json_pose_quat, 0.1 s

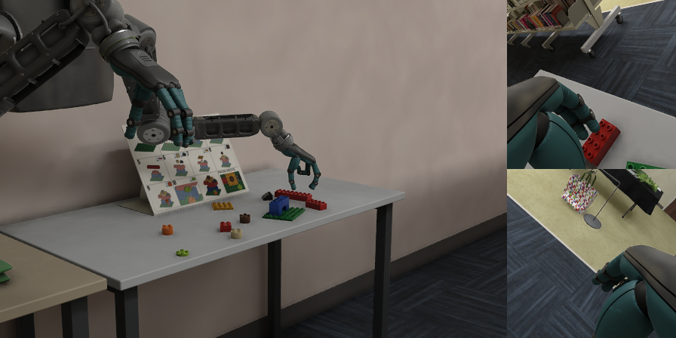R 563 -298 1137, 0 0 -100, 100 0 0, 96, tips 15 -12 123, 21 106 124, 4 106 125, -13 107 122. L 299 730 820, 0 -1 -100, -68 -74 1, 44, tips 15 -17 124, 24 -76 125, 6 -77 125, -10 -41 66. Base. Camera 1265 -1163 1308, -51 84 -20, 86 52 0
{"right": {"position": [0.563, -0.298, 1.137], "rotation": [0.000, 0.707, 0.707, 0.000], "gripper": 0.096, "thumb": [0.015, -0.012, 0.123], "index": [0.021, 0.106, 0.124], "middle": [0.004, 0.106, 0.125], "ring": [-0.013, 0.107, 0.122]}, "left": {"position": [0.299, 0.730, 0.820], "rotation": [0.005, 0.932, -0.363, 0.004], "gripper": 0.044, "thumb": [0.015, -0.017, 0.124], "index": [0.024, -0.076, 0.125], "middle": [0.006, -0.077, 0.125], "ring": [-0.010, -0.041, 0.066]}, "base": [0.000, 0.000, 0.000]}

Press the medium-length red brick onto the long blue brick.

{"left": {"position": [0.310, 0.747, 0.816], "rotation": [0.001, 0.958, -0.287, 0.001], "index": [0.024, -0.076, 0.126], "ring": [-0.010, -0.040, 0.066]}}
